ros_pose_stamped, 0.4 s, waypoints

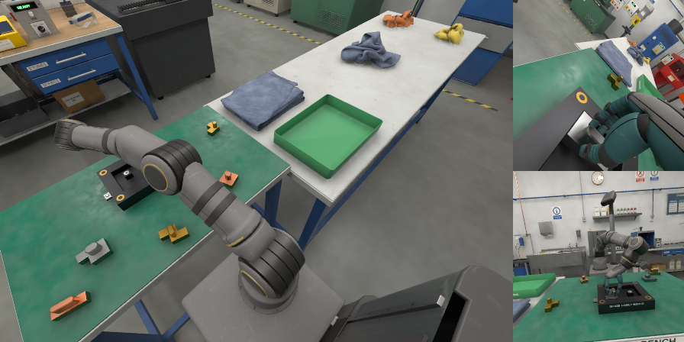R 599 33 54, 2 -6 -100, 2 -100 6, 21, tips 12 22 105, 19 56 105, 4 55 105. Base. Camera -6 107 598, 44 -43 -79, -70 -71 0
pose: {position: {x: 0.5988, y: 0.0330, z: 0.0544}, orientation: {x: 1.000, y: 0.009, z: 0.008, w: 0.028}}
gripper: {position: 0.0212}
thumb: {thumb_x: 0.0125, thumb_y: 0.0216, thumb_z: 0.1046}
index: {index_x: 0.0191, index_y: 0.0556, index_z: 0.1055}
middle: {middle_x: 0.0042, middle_y: 0.0554, middle_z: 0.1050}
base: {forward: 0.0000, left: 0.0000, turn_left: 0.000}

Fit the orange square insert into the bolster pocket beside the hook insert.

pose: {position: {x: 0.5983, y: 0.0331, z: 0.0673}, orientation: {x: 1.000, y: 0.009, z: 0.008, w: 0.028}}
gripper: {position: 0.0216}
thumb: {thumb_x: 0.0129, thumb_y: 0.0220, thumb_z: 0.1046}
index: {index_x: 0.0201, index_y: 0.0560, index_z: 0.1055}
middle: {middle_x: 0.0054, middle_y: 0.0566, middle_z: 0.1050}
base: {forward: 0.0000, left: -0.0001, turn_left: 0.000}
